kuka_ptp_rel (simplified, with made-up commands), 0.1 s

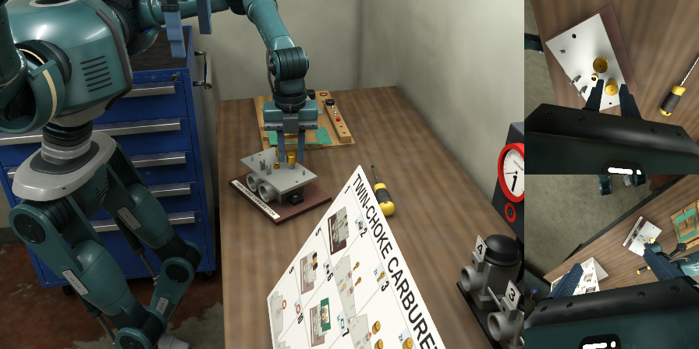R joints 148 31 -116 92 -42 98 -127, 390 -147 411, 0 0 -100, 0 100 0, 110. L joints 102 8 -113 73 -72 74 163, 516 13 104, 0 1 -100, 97 23 0, 29. Torso joints 418. Base. Camera 738 -925 674, -25 80 -54, 96 26 -5

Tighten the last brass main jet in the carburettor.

L: GRIP(22.6)
